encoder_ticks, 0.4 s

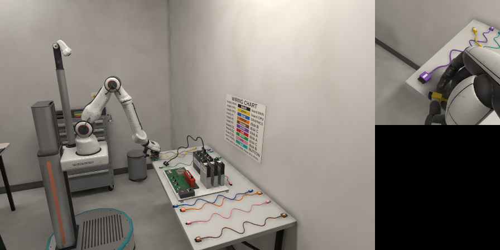R joints 9 30 135 -56 -39 65, 514 91 12, -10 35 -93, 97 25 0, 12, tips 24 43 155, 25 90 157, 9 62 106, -14 57 94, -30 56 84. Torso joints 535. Base. Camera 200 -1666 814, 33 90 -29, 94 -34 -1
2145,2388,3579,1406,1606,2786,12,24,43,155,25,90,157,9,62,106,-14,57,94,-30,56,84,535,0,0,2048

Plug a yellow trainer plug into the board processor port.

2144,2405,3577,1436,1597,2758,12,24,42,155,24,90,157,9,62,106,-14,57,94,-30,56,85,535,0,0,2048
